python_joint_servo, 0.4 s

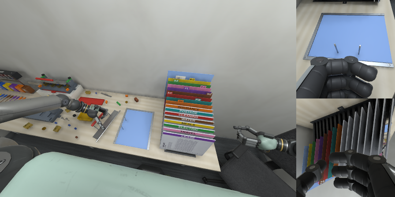R joints 51 90 -94 84 -9 60 -46, 433 -463 214, 37 81 -45, -91 42 1, 12, tips 0 -42 145, 23 -13 126, 0 -13 126, -23 -13 126. L joints 66 78 -104 88 -31 43 108, 444 366 145, 14 -76 -64, -99 -8 -13, 55, tips 0 94 133, 23 22 98, 0 22 98, -23 22 98. Torso joints 855. Base. Head 10 50. Camera 129 13 798, 63 11 -77, 17 -98 0
right.servo_j([0.893, 1.567, -1.641, 1.461, -0.154, 1.054, -0.795])
right.gripper.move(0.012)
right.move_thumb(0.000, -0.042, 0.145)
right.move_index(0.023, -0.013, 0.126)
right.move_middle(0.000, -0.013, 0.126)
right.move_ring(-0.023, -0.013, 0.126)
left.servo_j([1.144, 1.362, -1.814, 1.538, -0.533, 0.748, 1.886])
left.gripper.move(0.055)
left.move_thumb(0.000, 0.094, 0.133)
left.move_index(0.023, 0.022, 0.098)
left.move_middle(0.000, 0.022, 0.098)
left.move_ring(-0.023, 0.022, 0.098)
torso.move(0.855)
base.move(0.000, 0.000, 0.000)
head.move(0.176, 0.872)

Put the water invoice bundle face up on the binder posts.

right.servo_j([0.888, 1.568, -1.641, 1.482, -0.143, 1.034, -0.788])
right.move_thumb(0.000, -0.043, 0.145)
left.servo_j([1.138, 1.381, -1.805, 1.578, -0.516, 0.720, 1.903])
